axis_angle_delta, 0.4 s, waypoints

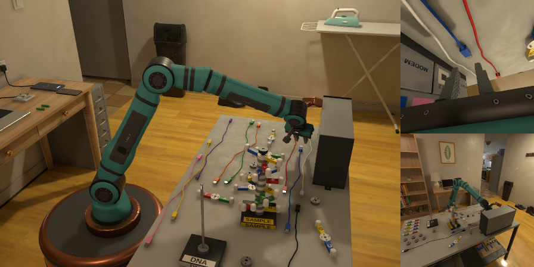R 868 338 64, 14 54 -83, -97 25 0, 29. Base. Camera 917 -1151 897, -29 82 -49, 95 32 -2

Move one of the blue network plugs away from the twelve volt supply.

position: 0.1 0.8 -4.7; rotation: -0.71 0.14 -0.69 0.6
base: 0.0 0.0 0.0
